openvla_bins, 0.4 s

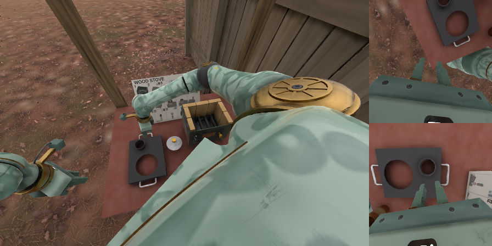R -218 55 666, -22 64 74, -43 -74 51, 24. L -364 187 423, 1 40 91, 90 39 -18, 30. Base. Head -49 54. Camera 716, 0 -58 -81

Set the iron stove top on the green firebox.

109 121 187 118 133 166 55 182 156 177 114 161 188 66 128 128 128 128 128
